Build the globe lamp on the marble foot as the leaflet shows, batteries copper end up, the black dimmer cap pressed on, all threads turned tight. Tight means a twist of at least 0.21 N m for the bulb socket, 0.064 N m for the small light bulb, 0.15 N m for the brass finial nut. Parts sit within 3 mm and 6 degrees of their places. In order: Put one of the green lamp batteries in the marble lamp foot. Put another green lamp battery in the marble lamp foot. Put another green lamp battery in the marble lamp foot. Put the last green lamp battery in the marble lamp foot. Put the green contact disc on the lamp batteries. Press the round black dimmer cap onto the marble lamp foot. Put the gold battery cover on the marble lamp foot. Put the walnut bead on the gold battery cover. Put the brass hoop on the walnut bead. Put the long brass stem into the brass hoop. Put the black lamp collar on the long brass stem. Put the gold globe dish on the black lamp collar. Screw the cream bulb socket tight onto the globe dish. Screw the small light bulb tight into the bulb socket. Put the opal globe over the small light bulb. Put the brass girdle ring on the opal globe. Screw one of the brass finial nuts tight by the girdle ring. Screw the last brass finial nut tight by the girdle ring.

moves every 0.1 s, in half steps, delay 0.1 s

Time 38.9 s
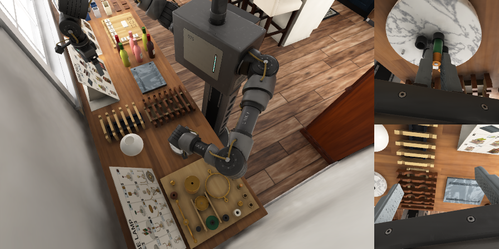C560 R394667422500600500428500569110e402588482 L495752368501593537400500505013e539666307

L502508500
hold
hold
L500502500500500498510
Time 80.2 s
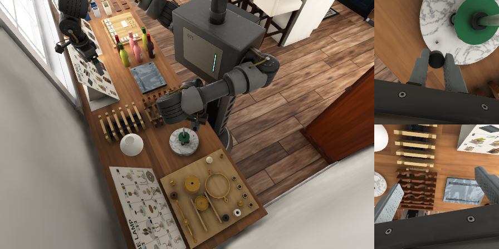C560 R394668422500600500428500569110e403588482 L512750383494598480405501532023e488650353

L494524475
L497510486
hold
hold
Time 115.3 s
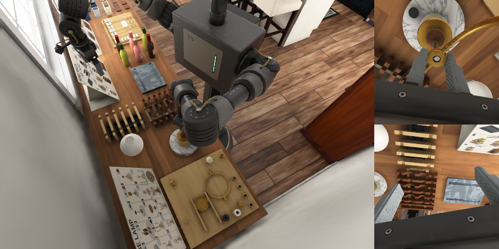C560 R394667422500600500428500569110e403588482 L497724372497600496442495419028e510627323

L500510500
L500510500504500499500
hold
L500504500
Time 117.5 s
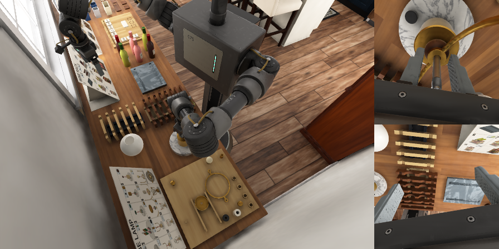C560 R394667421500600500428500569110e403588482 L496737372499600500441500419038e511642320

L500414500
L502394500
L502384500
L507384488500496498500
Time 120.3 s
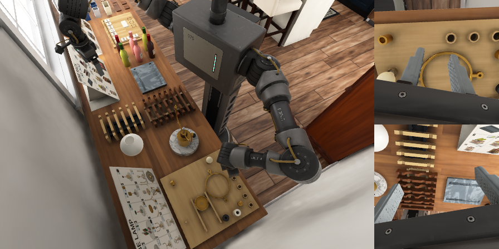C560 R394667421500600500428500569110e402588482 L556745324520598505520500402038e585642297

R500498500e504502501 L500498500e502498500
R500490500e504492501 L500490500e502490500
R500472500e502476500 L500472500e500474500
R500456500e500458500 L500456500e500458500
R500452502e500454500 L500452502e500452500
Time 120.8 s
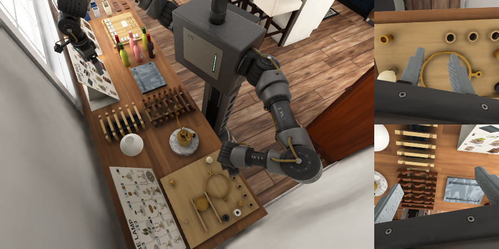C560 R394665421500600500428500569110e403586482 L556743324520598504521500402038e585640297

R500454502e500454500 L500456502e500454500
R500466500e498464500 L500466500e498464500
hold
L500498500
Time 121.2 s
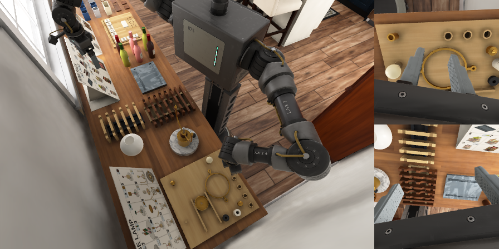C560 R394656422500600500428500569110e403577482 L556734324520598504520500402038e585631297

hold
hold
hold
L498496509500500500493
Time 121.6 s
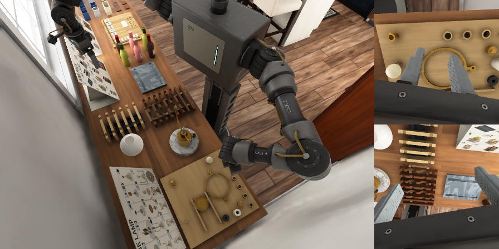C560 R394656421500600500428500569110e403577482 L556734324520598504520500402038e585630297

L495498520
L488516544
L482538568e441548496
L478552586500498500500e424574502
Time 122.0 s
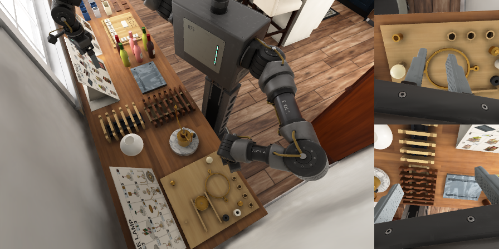C560 R394656421500600500428500569110e403576482 L556734327520598504521500402031e581632297

L477558590e417582508
L480556579
L486550559
L491538531
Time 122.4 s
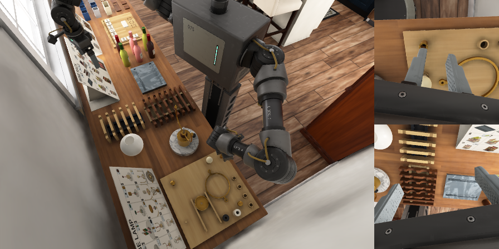C560 R394656421500600500428500569110e403576482 L551745345521598504521500402031e565647298

L497528513
L500514502
hold
hold
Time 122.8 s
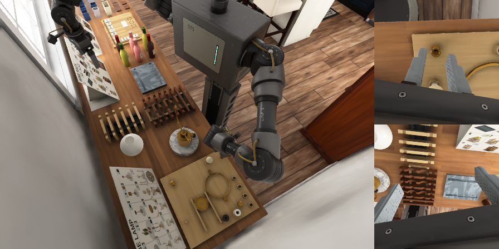C560 R394656421500600500428500569110e403576482 L550752349520598504521500402031e561653300

hold
hold
L500500500
L500508498
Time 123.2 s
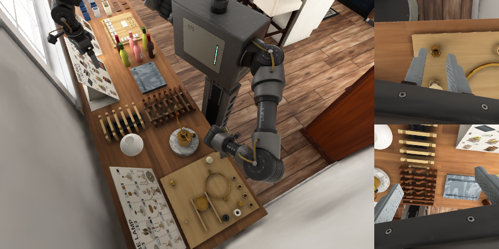C560 R394656422500600500428500569110e403576482 L550751349520598504521500402031e561653300

L500518498
L500534500
L500548500
L502550500e515544511
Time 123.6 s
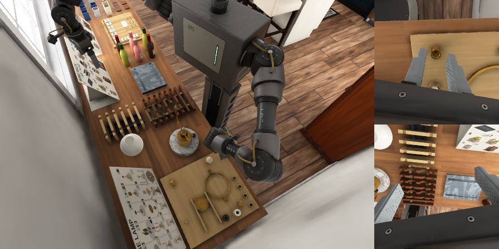C560 R394656421500600500428500569110e403576482 L550756349520598505521500402031e562655301

L500538500e519540510
L502522500e516524506
L500508500499502502500e509510504
L500502500
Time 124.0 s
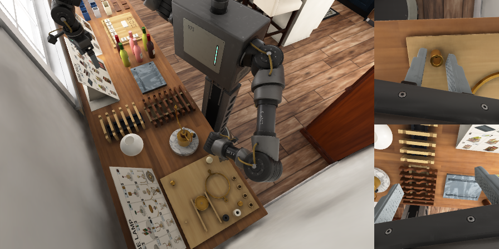C560 R394656421500600500428500569110e403576482 L550763349520598504521500402031e565663302

L500500500500500500500
L500500500500500500470
L500500500500500500500
hold
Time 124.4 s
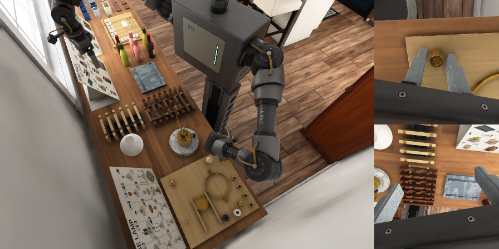C560 R394656421500600500428500569110e403576482 L550763349520598504521500402025e565663303

hold
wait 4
L500488500
L500470500
L500440500
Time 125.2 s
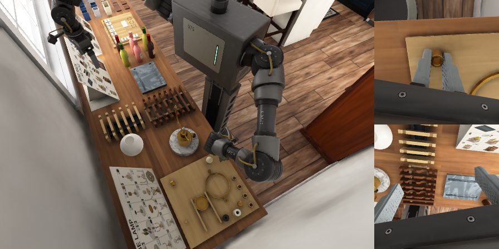C560 R394656421500600500428500569110e403576482 L550762349520598504521500402017e565663302

L497414503
L485396508500502500500
L470392513500504498500e432412490
L450396522500508498500e393396501
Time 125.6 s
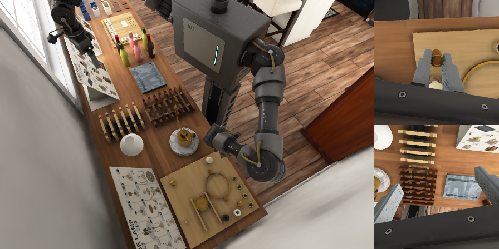C560 R394656421500600500428500569110e403576482 L549747349519598504520500402017e563653300

L433404531500512498500e370386517
Re500502500 L424410535501514498500e376386532
L420412536501514498500e394392540
L418416536500512500500
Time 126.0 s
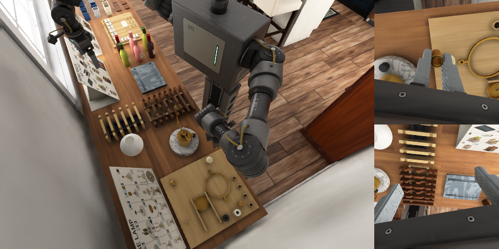C560 R393656421500600500428500569110e403577482 L537728354520598502513500401017e541632303

L413424540500512500500
L407436541500514500500
L399446543500514500500
L396458546500512500500
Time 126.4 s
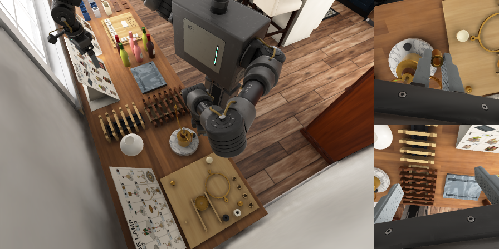C560 R394656421500600500428500569110e403577482 L520713362520598500504499400017e524615313

L400470545500512500500e433468562
L420500536500510502500e444494549
L444526524500506502500
L474536511
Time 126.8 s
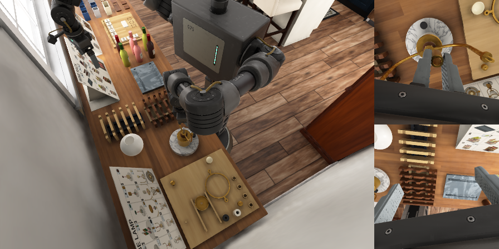C560 R393656422500600500428500569110e403576482 L501707371520598498496499400017e511609324

L490530502
L500516498
hold
hold
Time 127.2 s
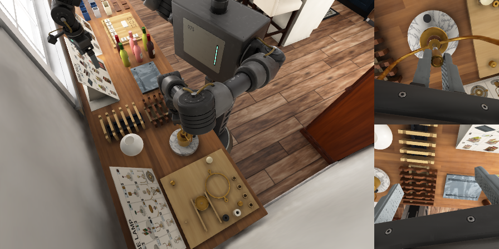C560 R394656421500600500428500569110e403576482 L497713372520598499495500400017e507614327

L500500502
hold
L500502500
L500504498502502500500
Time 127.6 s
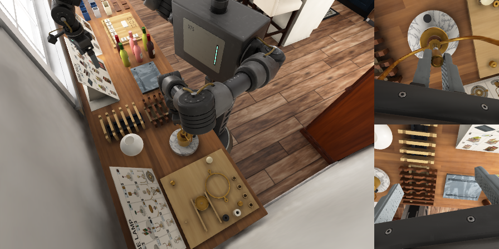C560 R394656422500600500428500569110e403576482 L497713373520598498495499400017e507614326

L500506500
L500510500502500500500
L500512500502500500500
L500512500
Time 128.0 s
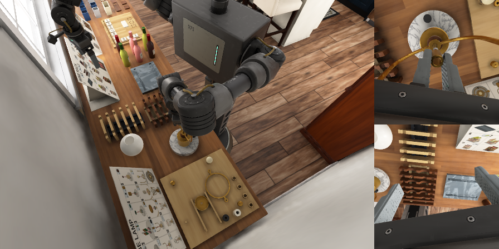C560 R394656421500600500428500569110e403576482 L497714372520598499495500400017e507615326

L500510500502500500500
L500510500
L500510500502500501500
L500512500502500501500
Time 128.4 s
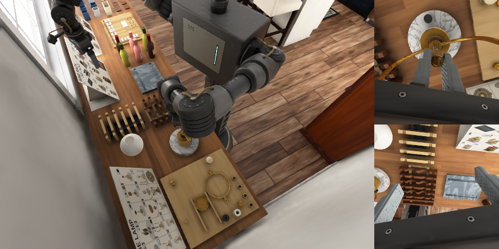C560 R394656421500600500428500569110e403577482 L497716372521598500495502400017e507618326

L502512500
L501512498502500500500
L500510498
L500510498
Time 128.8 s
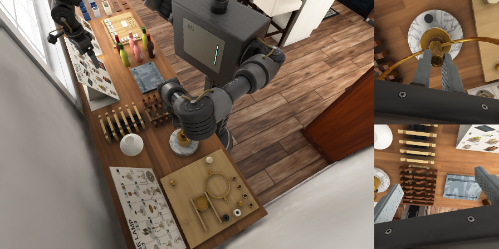C560 R394656421500600500428500569110e403576482 L497719372520598502494503400017e508620325

L500512500
L500512500
L500512500
L500510500498500500500
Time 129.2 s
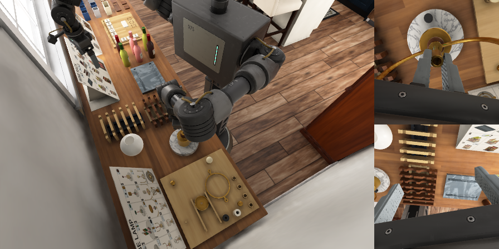C560 R394656422500600500428500569110e403577482 L497721372520598502494503400017e508622324

L500508502
hold
hold
hold
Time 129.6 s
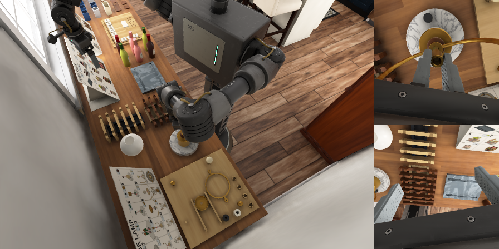C560 R394656421500600500428500569110e403577482 L497723372520598501494503400017e507623325

L500510500498500500500
L500522500496500499500
L500538502496500499500
L500546502
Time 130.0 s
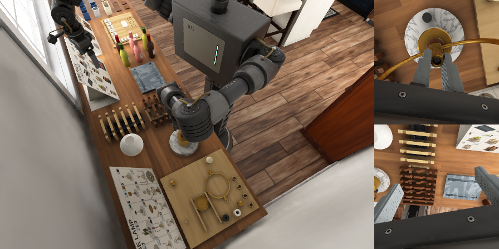C560 R394656421500600500428500569110e403576482 L497726372521598500494501400017e506625326

L500542500e491526504
L500528500499500502511e493516506
L500514500
L500506502500500500500
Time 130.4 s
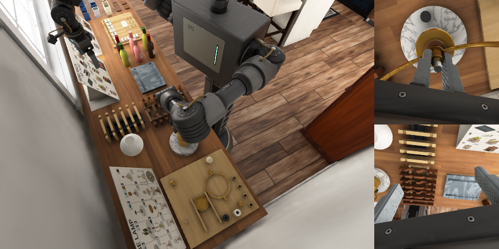C560 R394656421500600500428500569110e403576482 L497733372520598498494500400017e504631328

hold
hold
hold
L498486499
L494470499
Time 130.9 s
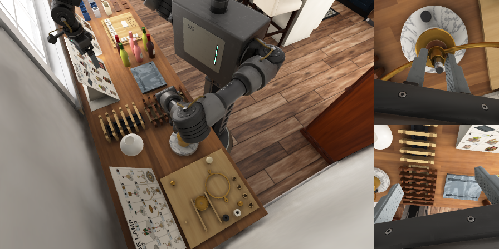C560 R394656421500600500428500569110e403576482 L497733372520598499494500400028e504631328

L486442501
L481420498500500500516
L479408482
L484414461
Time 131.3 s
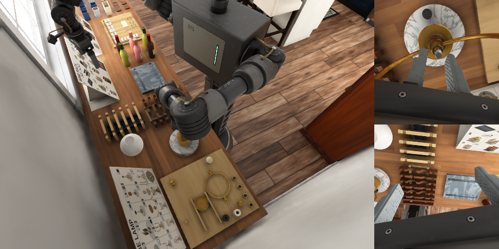C560 R394656421500600500428500569110e403576482 L494723372520598499494500400028e504623328

L497456429e547450466
L511502403
L520532386
L522542386
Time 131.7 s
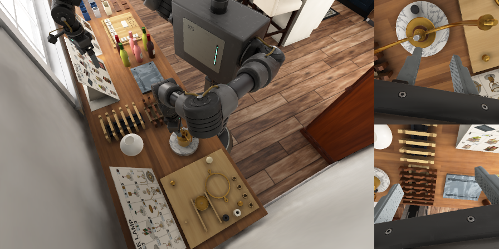C560 R394656422500600500428500569110e403577482 L493713360520598499494500400044e513613321

L522544388
L525544391
L530542394e555520464
L534542395e552520469
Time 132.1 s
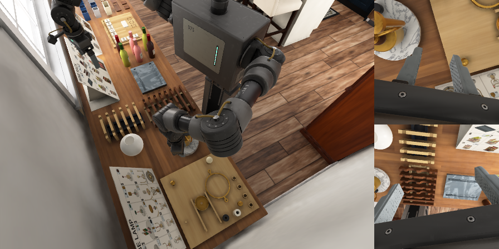C560 R394656421500600500428500569110e403577482 L497722338521598499494501400044e525619311

L538542396
L543544397e564540466
L550544399
L556544402e567544471
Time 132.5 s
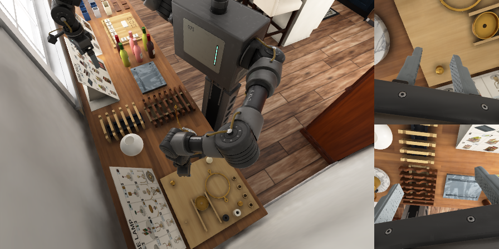C560 R394656422500600500428500569110e403577482 L504730317521598499494500400044e536624305

L561544405e564542476
L567544410e561542479
L567542414e562540485
L569542413e557540488
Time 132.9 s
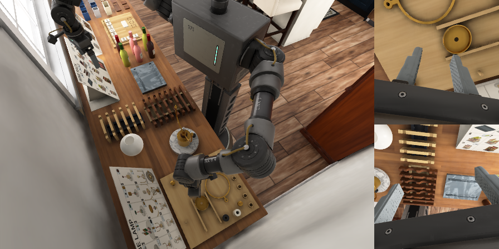C560 R394656421500600500428500569110e403577482 L516739298521598499494501400044e549633300

L571542413e550536492
L574542416e548542494
L577544426
L577542436
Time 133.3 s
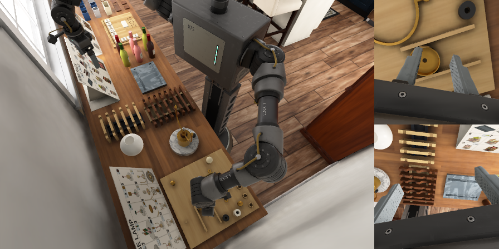C560 R394656421500600500428500569110e403577482 L530748281521598499494501400044e559641298

L574536455
L562528475
L547520489
L530510495
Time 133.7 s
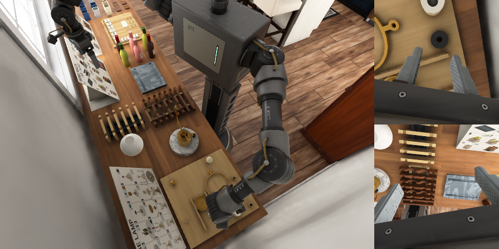C560 R394656421500600500428500569110e403577482 L544755271520598499494500400044e567646298

L515506501
hold
L500500500
hold
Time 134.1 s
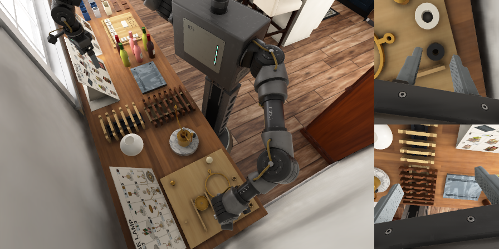C560 R394656421500600500428500569110e403577482 L548757270520598499494500400044e570647298

hold
L500508500
L502520500
L502532501
L500538502
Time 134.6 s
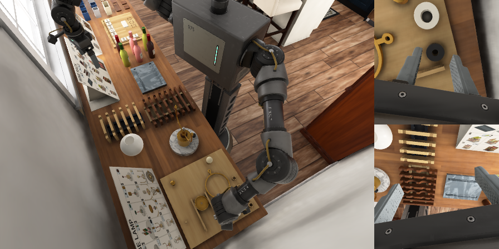C560 R394656422500600500428500569110e403577482 L548759270520598499494500400044e569648298

L499534502
L500524500
hold
L500504500
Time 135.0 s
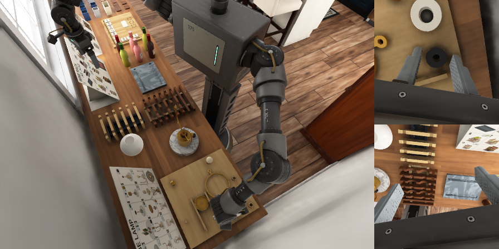C560 R394656421500600500428500569110e403577482 L548765270521598499494500400044e567653299

hold
L498500500500500500460
L500500500500498500460
L500500500500498500460
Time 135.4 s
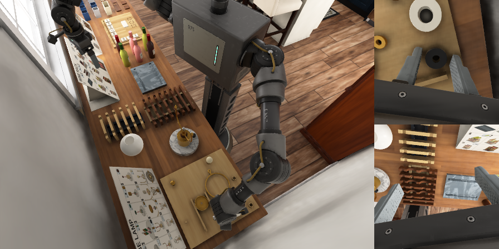C560 R394656421500600500428500569110e403577482 L548766270520598499494500400037e567654299

L500500502500500500469
hold
L500500500
hold
hold
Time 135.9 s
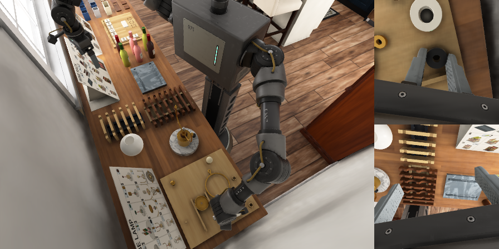C560 R394656421500600500428500569110e403577482 L548766270520598499495500400030e567654299

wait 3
L500488500
L497474505
L480460521
L460454540
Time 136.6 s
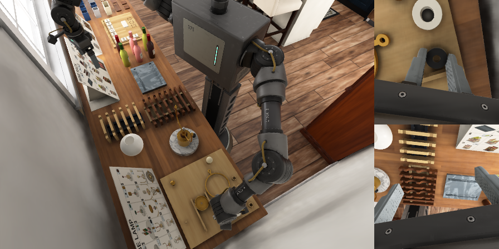C560 R394656421500600500428500569110e403577482 L548763271520598499495500400030e568652299

L438454560
L425456574
L418458580
L420458579e451478502
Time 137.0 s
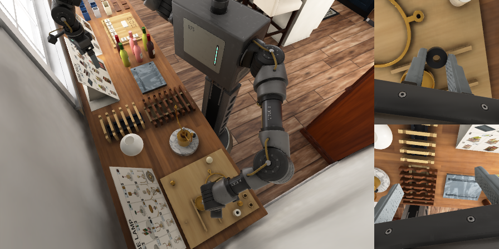C560 R394656421500600500428500569110e403577482 L538755281520598498495500400030e566646298

L423458581e443478504
L423458581
L426458584
L429458587e431476513
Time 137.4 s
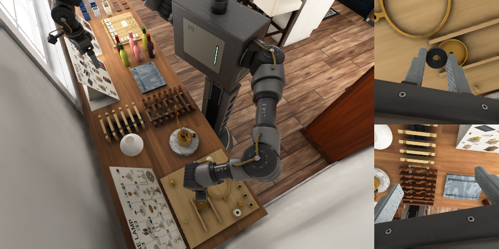C560 R394656421500600500428500569110e403577482 L520745299520598498495499400030e556642299

L435458590e426466516
L438456591e427462520
L441456597e422458525
L448458599e423458529
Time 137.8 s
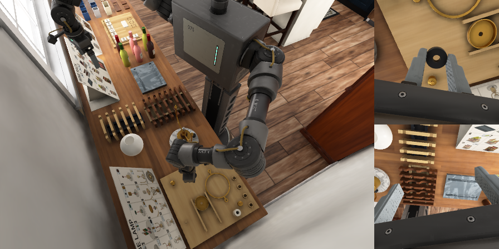C560 R394656421500600500428500569110e403577482 L507737317520598498495499400030e543636302

L452456600e424452533
L455456604e425458539
L460456605e428466542
L464458606e427462549
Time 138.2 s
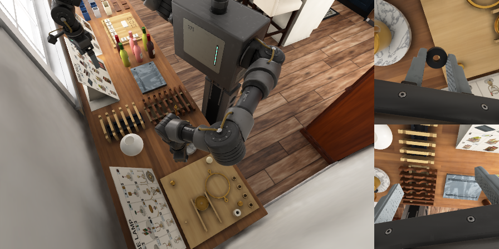C560 R394656421500600500428500569110e403577482 L498728338520598498495499400030e527628309

L466458605e425458557
L468458607e430460558
L475460607
L483464601
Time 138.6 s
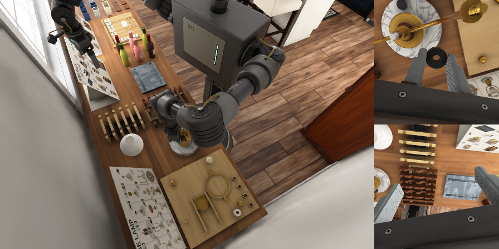C560 R394656421500600500428500569110e403576482 L491720359520598498495499400030e513620320

L510482574
L534500547
L542510521
L532510505
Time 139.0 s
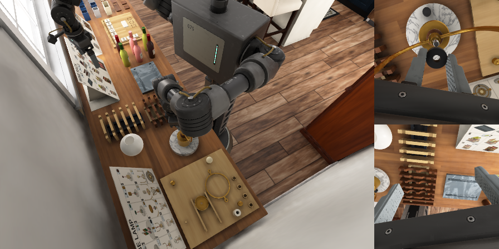C560 R393656422500600500428500569110e402576482 L494717372520598498495499400030e506619327

L516506498
hold
hold
hold
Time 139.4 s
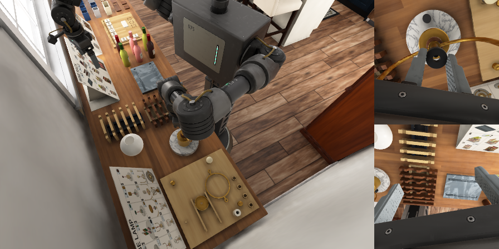C560 R394656421500600500428500569110e403576482 L497718372520598499495500400030e507620326

hold
L502502500
L500504500502500500500
L500508500504500499500
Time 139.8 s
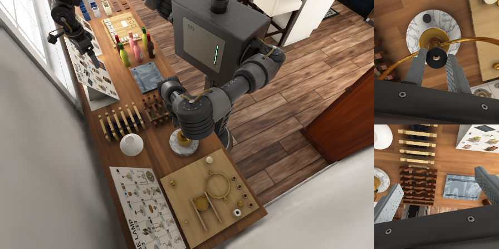C560 R394656421500600500428500569110e402576482 L497718372520598499495500400030e506621326

L500510500
L500510500504500499500
L500510500
L500512500502500501500
